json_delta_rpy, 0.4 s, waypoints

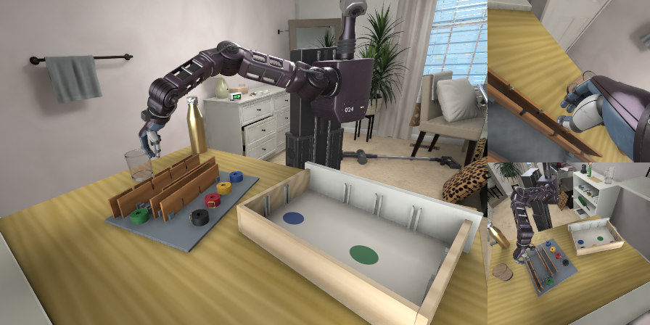R 47 -738 134, 8 7 -99, -76 -64 -11, 13, tips 13 27 105, 20 52 106, 5 52 106, -9 34 55, -18 33 51. Base. Camera 828 -735 391, -86 33 -39, 38 92 -7

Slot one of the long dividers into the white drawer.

{"arm": {"position": {"x": -3.3, "y": -3.3, "z": -35.8}, "rotation": {"roll": -0.3, "pitch": 0.7, "yaw": -0.2}, "thumb": {"thumb_x": -0.2, "thumb_y": -0.8, "thumb_z": 0.2}, "index": {"index_x": 0.0, "index_y": 0.5, "index_z": -0.1}, "middle": {"middle_x": 0.0, "middle_y": -0.1, "middle_z": 0.0}, "ring": {"ring_x": 0.0, "ring_y": 0.0, "ring_z": -0.2}, "little": {"little_x": 0.2, "little_y": 0.0, "little_z": 0.0}}}
